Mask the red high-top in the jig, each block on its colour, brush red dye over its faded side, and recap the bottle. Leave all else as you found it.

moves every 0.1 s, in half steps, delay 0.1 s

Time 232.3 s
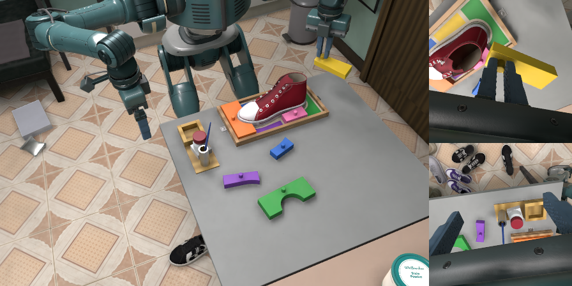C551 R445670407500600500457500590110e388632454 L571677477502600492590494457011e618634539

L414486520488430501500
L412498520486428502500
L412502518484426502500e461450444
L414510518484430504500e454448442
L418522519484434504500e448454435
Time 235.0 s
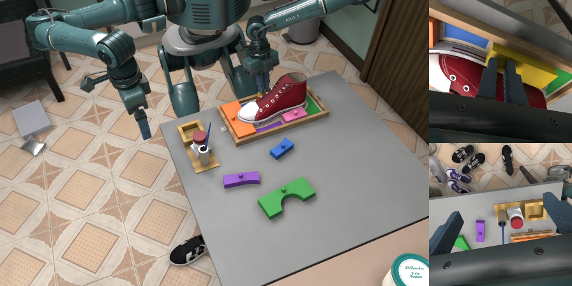C551 R445670407500600500457500590110e388632454 L531717482513596476585501552011e593636497

hold
hold
L500500500500500502519
hold
L500500500500500500500
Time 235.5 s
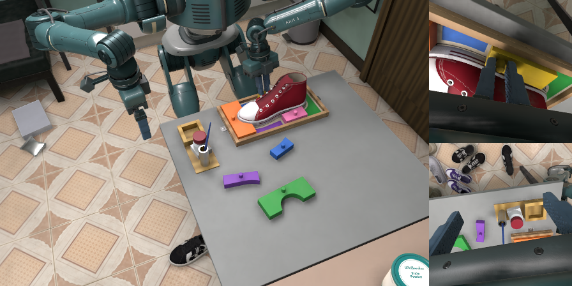C551 R445670407500600500457500590110e388632454 L532719482513596477585502553019e594637496

hold
L500498500
L500490500
L500476500
L500450498
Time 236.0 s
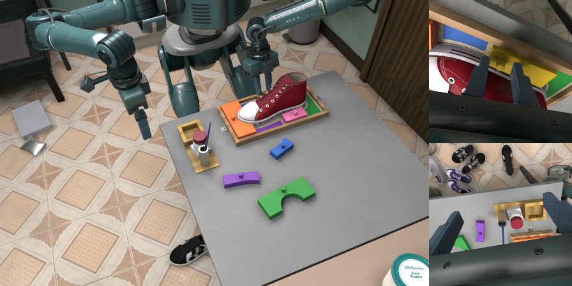C551 R445670407500600500457500590110e388632454 L531718482513596477585502553030e594637497

L498424492e503446522
L494404485e505434528
L491394473500502500500e501438529
L489408455502506500500e494454518
L484434438502510500500
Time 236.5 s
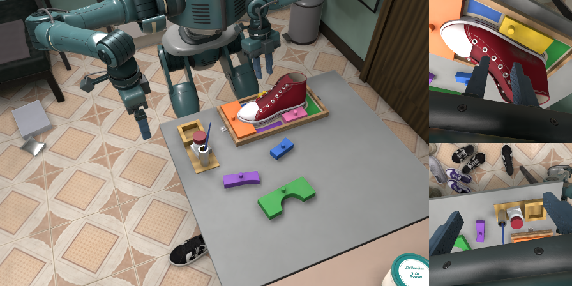C551 R445670408500600500457500590110e388632454 L530697479513596476585502552030e595623503

L477470417502514500500
L470502400500516500500
L468522391500518500500
L469528386500520500500
L468532384500520500500e446532452
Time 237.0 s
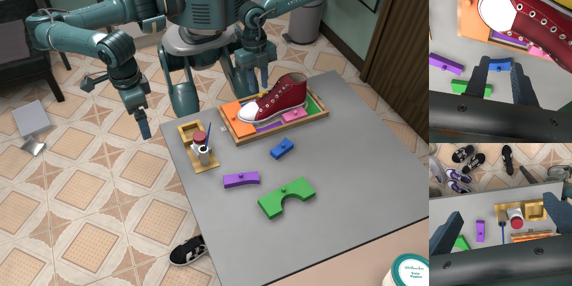C551 R445670407500600500457500590110e388632454 L523691453509597477592501539030e587623496

L466532385500518500500e441532453
L466532385498520500500e437538454
L467532387498520499500
L469536388498518499500
L468540392498516500500
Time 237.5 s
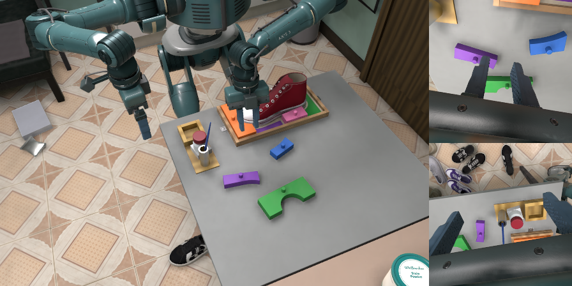C551 R445670408500600500457500590110e388631454 L515698425505597476597500523030e571633483

L474552407498510500500
L479564427498506499500
L488556452
L493540471
L497522486
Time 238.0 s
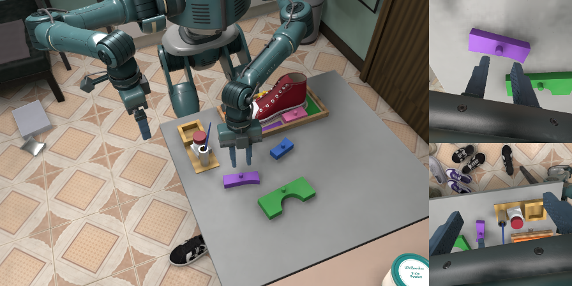C551 R445670407500600500457500590110e388632454 L509712402503597476599500515030e550648477

L499508496
hold
hold
L500512500500502500500
L500522500
L500530498498502500500
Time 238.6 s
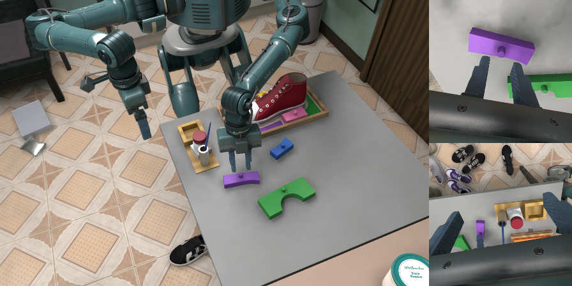C551 R445670408500600500457500590110e388632454 L508715401503597475599500514030e548651476

L500530498498502500500
L502526500
L500518500e496502501
hold
hold
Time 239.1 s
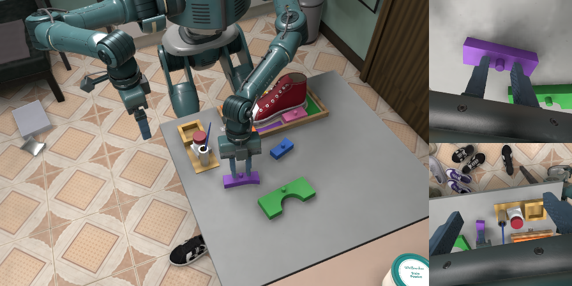C551 R445670407500600500457500590110e388631454 L508722401503597474599500513030e547654476

hold
L502500500500500500470
hold
L500500500
hold
hold
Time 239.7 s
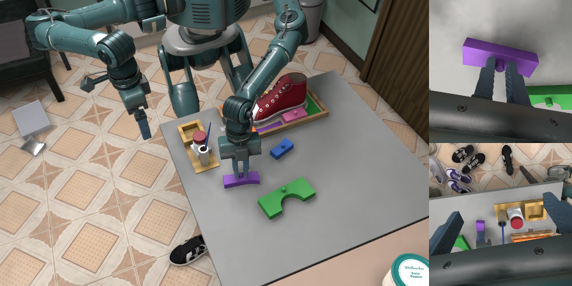C551 R445670408500600500457500590110e388631454 L508722401503597474599500513016e547654476

hold
hold
L501492504500504498500
L504484507501510498500
L512478515505522495500
L515476525509538494500
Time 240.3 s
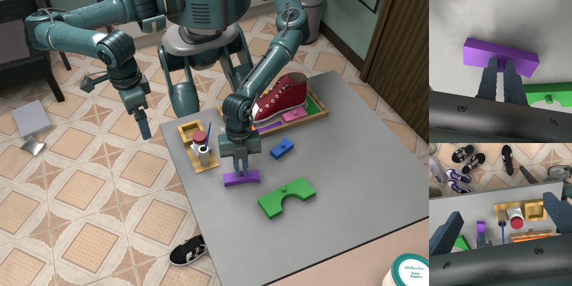C551 R445670407500600500457500590110e388631454 L508721401503596474599500511011e548653476

L518478529510552491500
L519482532514562490500
L519486534514568490500
L519486534512568491500e531484507
L519486534513568493500e529484507
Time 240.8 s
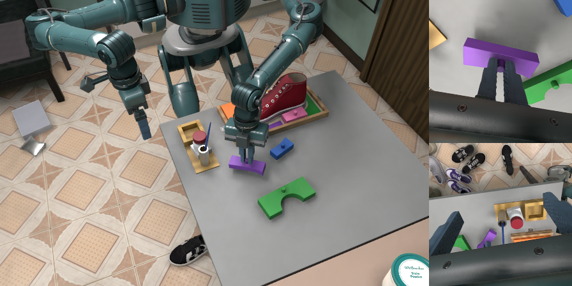C551 R445670407500600500457500590110e388631454 L513715409500599483591493460011e558649478

L519486532513568495500e529490509
L519484532512570497500e529494507
L519486532512570497500e524496506
L519486532510570499500e527496508
L519486534511568501500e530496511
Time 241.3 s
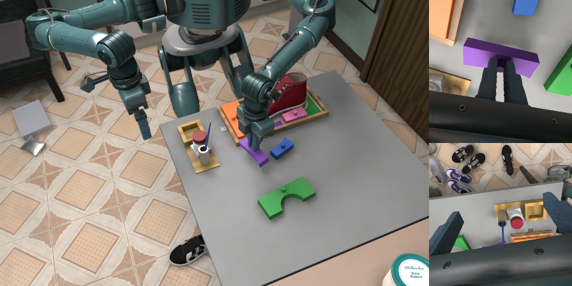C551 R445670407500600500457500590110e388632454 L519711418498600495548496412011e566647480

L521490534511570503500e527500510
L521494532509570504500e525504508
L519498532510570506500e523504509
L519498532508570508500e523502509
L519498532508568508500
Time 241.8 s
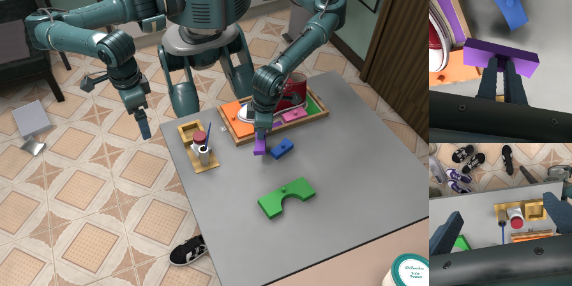C551 R445670407500600500457500590110e388631454 L523709427496600505491504401011e573647482

L519496534509570510500
L519498534507568513500
L519500534508568515500
L520498536508566515500
L522500540506562515500e531506515
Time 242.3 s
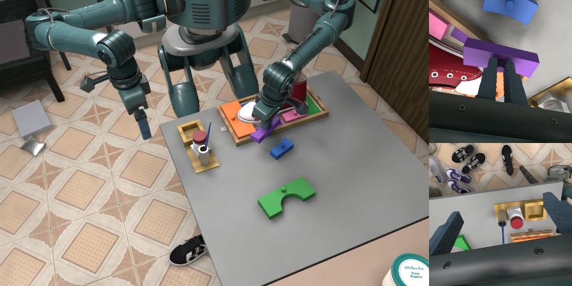C551 R445670407500600500457500590110e388632454 L529708437492598517427506432011e580649486

L521506542505548511500e532502519
L519512541502530508500
L512514530501516506500
L504512517
L500506508
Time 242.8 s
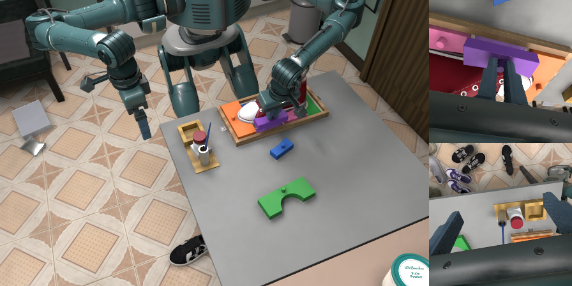C551 R445670408500600500457500590110e388632454 L534711447491597523407500464011e588651491

hold
L500500500
hold
L500502500
L496506501500498498500
L495512503
L495514503
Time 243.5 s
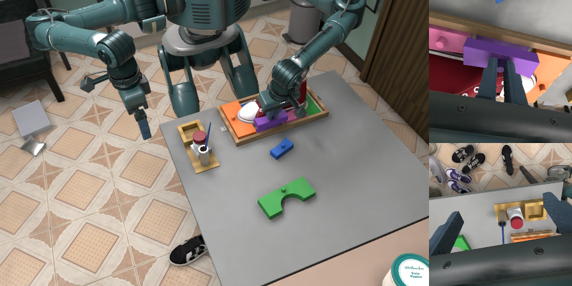C551 R445670407500600500457500590110e388632454 L534712448491597524407500464011e589652491

L497516505
L499518502
L500518500
L500518500
L500518500
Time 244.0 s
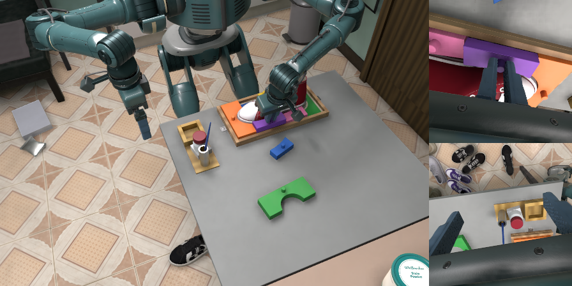C551 R445670407500600500457500590110e388632454 L533717449491597524407500463011e588654491

L500512500
L500504500
hold
hold
L500500500498500500519
hold
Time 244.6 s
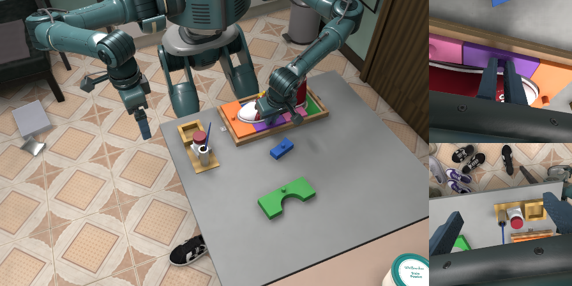C551 R445670407500600500457500590110e388632454 L533719449491597524407500463011e588656491

hold
hold
hold
hold
L501496498500498500500
L503488495
